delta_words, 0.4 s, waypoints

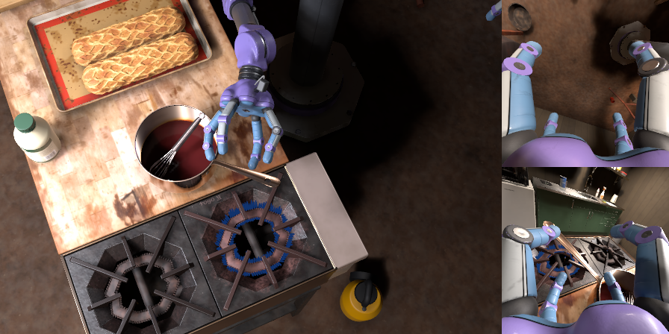R 4 1310 529, -14 18 -97, -88 43 21, 129, tips 0 -74 179, 74 0 179, 0 74 179, -75 0 179. L 741 1251 899, 0 100 0, -99 0 -10, 195, tips 0 110 179, 110 0 179, 0 -110 179, -110 0 179. Camera 1494, 2 93 36, 100 -2 0

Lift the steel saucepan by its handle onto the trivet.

R right 10 up 40 away 55 tipaway 0 open 1t500500500i500500500m500500500r500500500 L tipaway 0
